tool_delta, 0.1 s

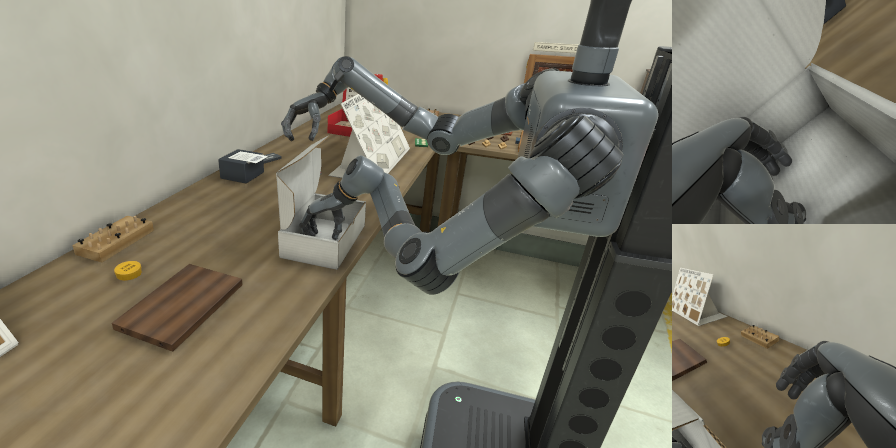R -94 385 1260, -6 83 -55, -100 -3 6, 44, tips 17 17 123, 26 76 125, 6 77 125, -15 78 121. L -21 596 1062, 0 100 0, 95 0 -32, 43, tips 17 -17 124, 26 -77 125, 6 -76 124, -15 -77 121. Base. Camera 1395, 1 47 88, 100 -2 0

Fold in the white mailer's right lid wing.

R485497542500513500501t500500500i500501499m500500500r500500500 L499500512498500500502t499501500i500499501r500500500 B500500500
